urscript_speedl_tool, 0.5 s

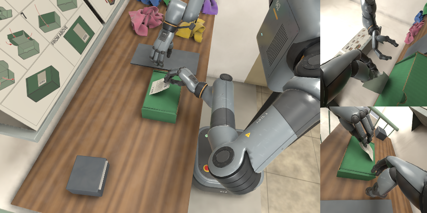R 33 681 732, 4 100 6, -59 7 -81, 49, tips 17 14 124, 27 80 125, 6 80 125, -16 80 121. L 55 666 592, -75 60 28, 34 71 -61, 0, tips 16 -43 123, 24 -53 124, 6 -53 124, -13 -51 121. Base. Camera 808, 2 83 56, 100 -2 0

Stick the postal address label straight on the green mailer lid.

speedl(in_tool([0.000, 0.000, 0.000, 0.00, 0.00, 0.00]), a=5) # right
rq_move(125) # right
set_thumb([0.000, 0.000, 0.000]) # right
set_index([0.000, 0.000, 0.000]) # right
set_middle([0.000, 0.000, 0.000]) # right
set_ring([0.000, 0.000, 0.000]) # right
speedl(in_tool([0.032, 0.050, 0.006, 0.00, 0.00, 0.00]), a=5) # left
rq_move(255) # left
set_thumb([0.000, 0.000, 0.000]) # left
set_index([0.000, 0.000, 0.000]) # left
set_middle([0.000, 0.000, 0.000]) # left
set_ring([0.000, 0.000, 0.000]) # left
set_base([0.000, 0.000, 0.000])
